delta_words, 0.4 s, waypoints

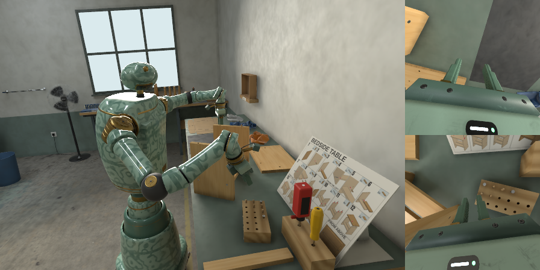R 149 476 799, 38 90 23, 34 10 -93, 19. L 90 431 1417, -1 100 -1, -12 0 99, 50. Base. Camera 1443, -2 32 95, 100 7 0

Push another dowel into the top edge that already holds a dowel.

R left 8 down 46 near 5 tipnear 6 cw 5 tipright 1 L right 0 B500500500
